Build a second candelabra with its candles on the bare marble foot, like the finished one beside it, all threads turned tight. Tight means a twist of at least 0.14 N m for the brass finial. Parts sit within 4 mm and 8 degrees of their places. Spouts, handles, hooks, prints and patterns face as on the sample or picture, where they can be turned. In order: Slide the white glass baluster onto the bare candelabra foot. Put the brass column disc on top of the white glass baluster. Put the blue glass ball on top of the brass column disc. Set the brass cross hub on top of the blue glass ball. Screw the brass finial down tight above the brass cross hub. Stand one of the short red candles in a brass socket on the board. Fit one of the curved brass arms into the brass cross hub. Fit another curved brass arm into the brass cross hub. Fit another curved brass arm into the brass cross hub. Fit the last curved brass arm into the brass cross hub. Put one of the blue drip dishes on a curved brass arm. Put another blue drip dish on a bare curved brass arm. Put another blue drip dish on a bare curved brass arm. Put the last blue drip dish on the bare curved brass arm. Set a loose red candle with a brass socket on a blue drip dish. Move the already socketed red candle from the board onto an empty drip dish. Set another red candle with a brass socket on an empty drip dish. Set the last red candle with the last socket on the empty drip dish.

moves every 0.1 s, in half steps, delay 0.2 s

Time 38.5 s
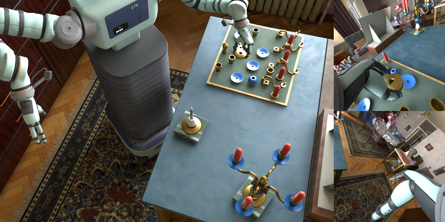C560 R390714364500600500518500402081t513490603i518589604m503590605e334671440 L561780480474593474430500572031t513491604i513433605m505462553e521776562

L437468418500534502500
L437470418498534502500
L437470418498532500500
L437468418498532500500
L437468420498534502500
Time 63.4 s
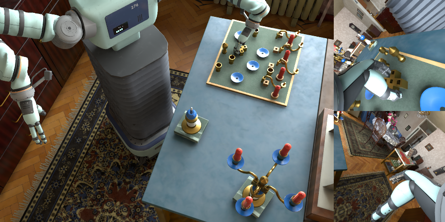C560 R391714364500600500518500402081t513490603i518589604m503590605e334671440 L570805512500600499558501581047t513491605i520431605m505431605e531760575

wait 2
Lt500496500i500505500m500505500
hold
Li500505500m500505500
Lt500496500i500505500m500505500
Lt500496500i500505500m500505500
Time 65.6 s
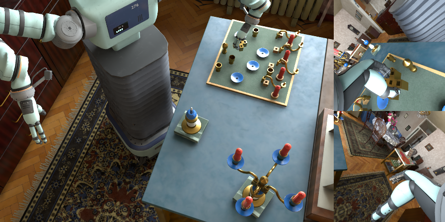C560 R391714364500600500518500402081t513490603i518589604m503590605e334671440 L565788502500600501563499578031t513484605i520440605m505440605e538752575

L446464415498516502500i500506499
L446468413500516502500e546496435
L446472413500516500500e544502424
L444472413498516500500
L444472411498516502500
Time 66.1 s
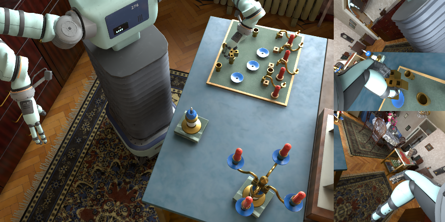C560 R391714364500600500518500402081t513490603i518589604m503590605e334671440 L550778479501600501574499567030t513483605i520440605m506441605e550750560

L444472411498516502500
L444472411498516502500e522500396
L444470411498516500500e515500391
L444470411498516500500e509494388
L442472413498516502500e504490387
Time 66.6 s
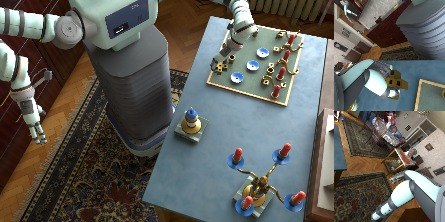C560 R391714364500600500518500402081t513490603i518589604m503590605e334671440 L535770454500600501583499555030t513483605i520440605m506441605e557750533

L444472413498516502500e495486388
L444472411498516500500e487480386
L444472411498516500500e479476387
L444474411498516500500e469474389
L444478413498516500500
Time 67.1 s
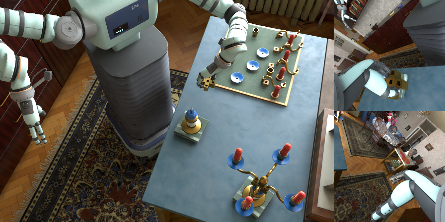C560 R390715364500600500518500402081t513490603i518589604m503590605e334671441 L520763430500600501591499542030t513483605i520440605m506441605e555747503

L445482417498516500500
L455492431498514500500
L469506454498508500500
L484512477498504500500
hold
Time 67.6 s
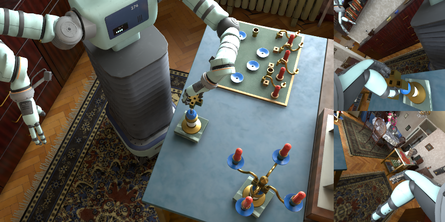C560 R390715363500600500518500402081t513490603i518589604m503590605e334671441 L508760410500600502595499530030t513483605i520440605m506441605e544741481

hold
L500500502
hold
L496504501498500500500
L492512501496498499500
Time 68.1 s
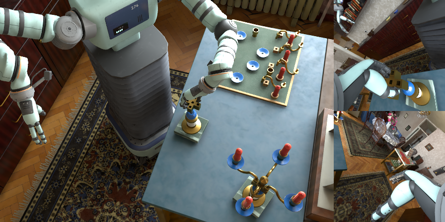C560 R390715364500600500518500402081t513490603i518589604m503590605e334671441 L507761409500600501596499529030t513483605i520440605m506441605e543742480

L494516501496498499500
L497514504
L499514504
L500518502498498500500
L500526502500494500500
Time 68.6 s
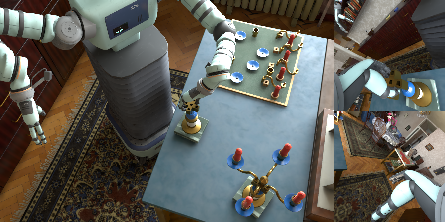C560 R390715364500600500518500402081t513490603i518589604m503590605e334671441 L506765408501600499595499530030t513483605i520440605m506441605e542745481

L499534504500492500500
L500534502500492500500
L500526502
L500514502e492510499
hold
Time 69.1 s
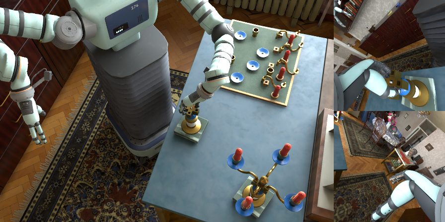C560 R390715364500600500518500402081t513490603i518589604m503590605e334671441 L506773408501600499594499535030t513483605i520440605m506441605e541750483

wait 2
L500502502t501491498i500504499m499503499
Lt500497500i500501500m500501500
Lt500501500i500499500m500499500
Lt500501500i500499500
Lt500501500i500498500m500498500
Lt500502500i500497500m500497500
Lt500505500i500493500m500493500
Lt500506499
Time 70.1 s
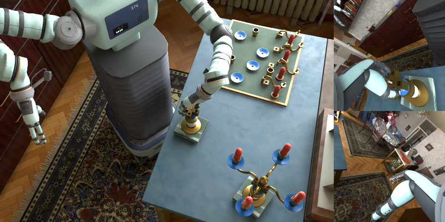C560 R390715364500600500518500402081t513490603i518589604m503590605e334671441 L506773408501600499594499535035t513486605i520438605m506439605e540751483

Lt499503500
Lm499498500
L501498504t500499500
L501482504t500499500
L501464506
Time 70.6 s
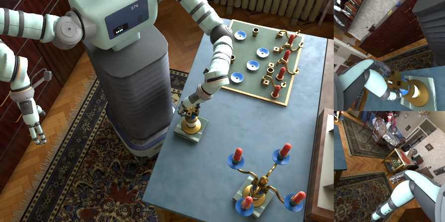C560 R390715364500600500518500402081t513490603i518589604m503590605e334671441 L506773408501600499594499535046t513490605i520432605m505433605e540751483

L510456526500496500500
L521456552500492500500
L535472577500490500500
L544494597500488500500
L547506604502486502500
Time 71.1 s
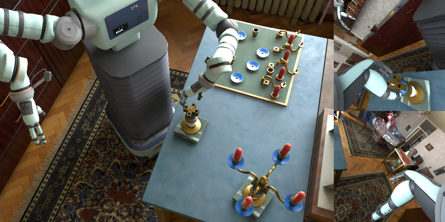C560 R390715363500600500518500402081t513490603i518589604m503590605e334671441 L510763418502600499592499540045t513490605i520432605m505432605e549747491

L545510603502486502500e534510605
L545512603502486500500e525508610
L545512603502486500500e520498615
L545512603502486502500e514492618
L545514603502486502500e505488621
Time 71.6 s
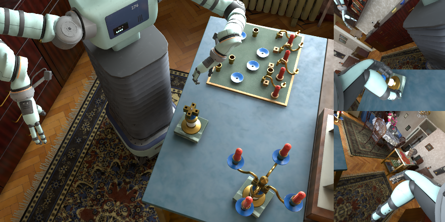C560 R390715364500600500518500402081t513490603i518589604m503590605e334671441 L523764446501600498585500552045t513490605i520432605m505432605e558750522

L545514603502486500500e495482621
L545514603502486500500e483478621
L545514603502486500500e473476619
L545514603504486501500e464476613
L545516603504486501500e453482604
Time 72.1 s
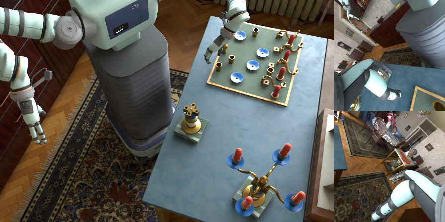C560 R390714364500600500518500402081t513490603i518589604m503590605e334671440 L535767474500600498577501563045t513490605i520432605m505432605e554747556

L545520603502486500500e443492596
L544530599502486500500
L542540595502486500500
L536556583502488498500
L529568568502490498500
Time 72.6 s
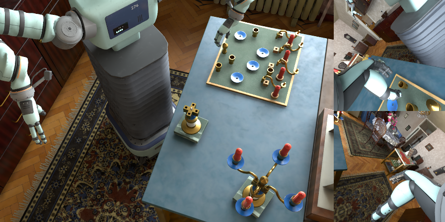C560 R390714364500600500518500402081t513490603i518589604m503590605e334671440 L547774501499600499568502573045t513490605i520432605m505432605e537747581

L517564542e459528511
L507550517e478526498
L501528504
hold
hold
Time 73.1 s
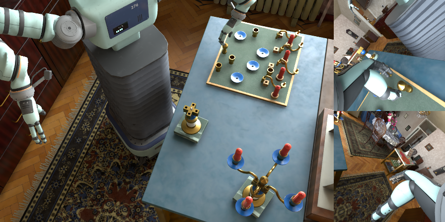C560 R390715364500600500518500402081t513490603i518589604m503590605e334671440 L551787510499600499565501576045t513490605i520432605m505432605e527754584

hold
L500514502t500498500i500502500m500502500
L500528502t500496500
L500536502t500498500
L500538502t500496500i500502500m500501500
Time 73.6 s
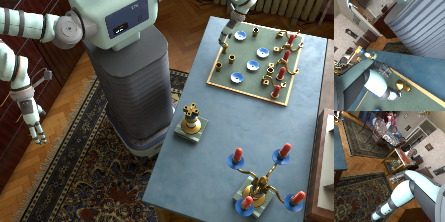C560 R390714364500600500518500402081t513490603i518589604m503590605e334671440 L551790510500600500565500576042t513488605i520433605m505434605e526756584

L500532502t499500500i500501500
L500522502t499500500
L498512500t500501500i500499500
hold
hold
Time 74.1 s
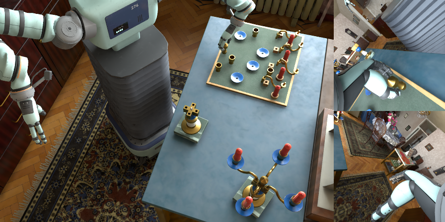C560 R390714364500600500518500402081t513490603i518589604m503590605e334671440 L551797510500600500565500576040t512487605i520435605m505434605e524759582

L500502502
hold
Rt500497499i500504498m500501499
Rt500490495i500511494m500507496
Rt500484491i500516490m500515491
Rt500483488i500518488m500517489
Rt499488490i500515489m500513490
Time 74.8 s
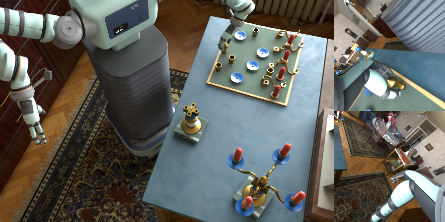C560 R390714364500600500518500402081t513481599i518596601m503596602e334671440 L551797510500600500565500576040t513487605i520434605m505434605e523759582

Ri500511490m500509493
Ri500507492
Rt501499498m500502498
hold
Ri500499499
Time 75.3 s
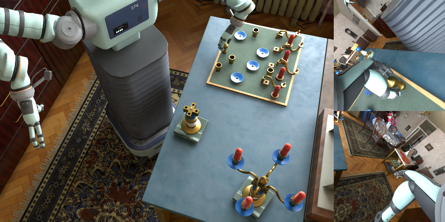C560 R390714364500600500518500402081t512469589i518611590m503611591e334671440 L551797510500600500565500576040t513487605i520434605m505434605e523759582

R504504503503500496500
R514510502506504489500i500499501
R530516505512508480500
R545520508522510469500e503508474
R561524509532514459500e506510465
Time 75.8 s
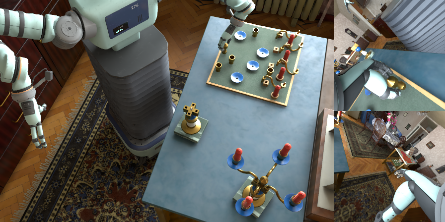C560 R394716365509600505515503401081t513469589i518610589m503610591e334672438 L551797511500600500565500576040t513487605i520434605m505434605e523759582

R575526513539520450500e506520456
R586524517549526442500e507528450
R596518519562532436500e510534443
R604510518576538434500e513542437
R607502515591544433500
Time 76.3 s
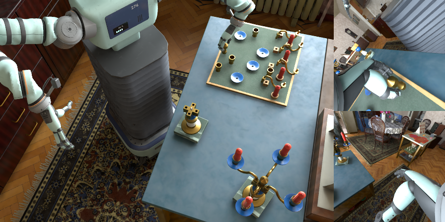C560 R418721369558574536504541409081t513469589i518610589m503610591e336679425 L551797510500600500565500576040t513487605i520434605m505434605e523759582

R606494508605548433500
R602486499621550436500
R595486488636548441500
R586492472651546447500
R578504459664540454500
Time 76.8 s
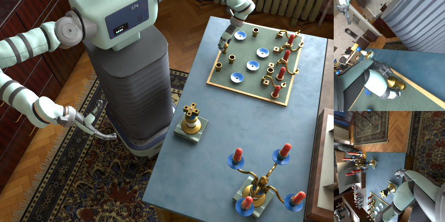C560 R448716369595483527522597487081t513469589i518610590m503610591e343696406 L551797510500600500565500576040t513487605i520434605m505434605e523759582

R572522450676532458500
R564544446687524462500
R562568450693516465500
R560590458697506465500
R562608472700496462500
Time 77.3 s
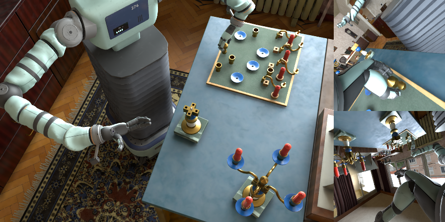C560 R467724353579477444557498582081t513469589i518610590m503610591e356724394 L551797510500600500565500576040t513487605i520434605m505434605e523759582

R565620491698492459500
R568628506691490464500e566606520
R570626518661494485500
R564608529613492518500
R552588542577484534500
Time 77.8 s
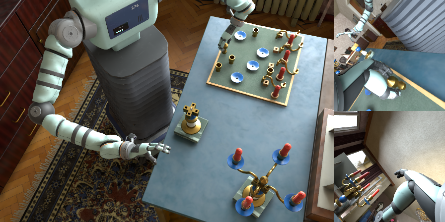C560 R486758351586545475538412472081t513469589i518610590m503610591e374751396 L551797510500600500565500576040t513487605i520434605m505434605e523759582

R540574552563480537500e540520503
R530562560557478534500e539524507
R523552567553476532500e536514504
R516538570545476530500e533504500
R508528568540476527500e529502499
